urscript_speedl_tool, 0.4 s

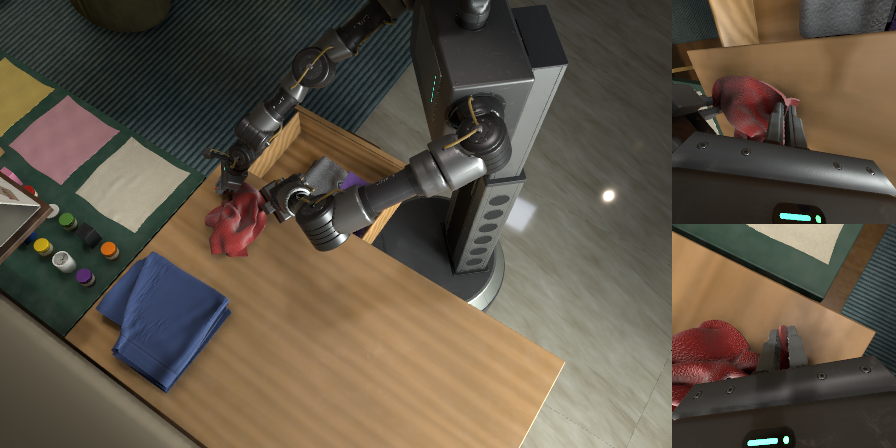R -393 1664 979, -51 86 -5, -9 1 100, 12. L -242 1657 902, -40 88 27, 53 46 -71, 4. Base. Camera 2482, -2 89 46, 100 3 0

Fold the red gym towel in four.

speedl(in_tool([0.000, 0.002, -0.001, -0.01, 0.00, 0.02]), a=5) # right
rq_move(245) # right
speedl(in_tool([0.000, 0.000, 0.000, 0.00, 0.00, 0.00]), a=5) # left
rq_move(247) # left
set_base([0.000, 0.000, 0.000])
